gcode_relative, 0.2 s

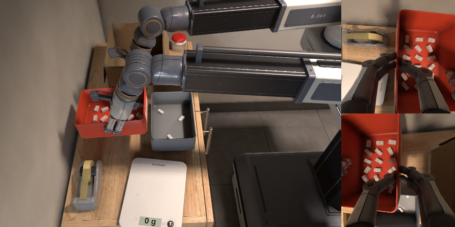R 776 -18 149, 38 15 -91, 5 -99 -14, 0, tips 0 -6 145, 12 8 146, -12 8 146. L 805 116 150, 39 -6 -92, -2 -100 6, 0, tips 0 5 145, 12 -9 146, -12 -9 146. Camera 654 653 849, -2 -63 -77, -100 3 0

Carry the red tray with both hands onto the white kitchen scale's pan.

T1 G91 G1 X-4.7 Y5.8 Z1.2
T2 G91 G1 X-3.7 Y5.9 Z1.1 A0.0 B0.0 C0.0 S0.6
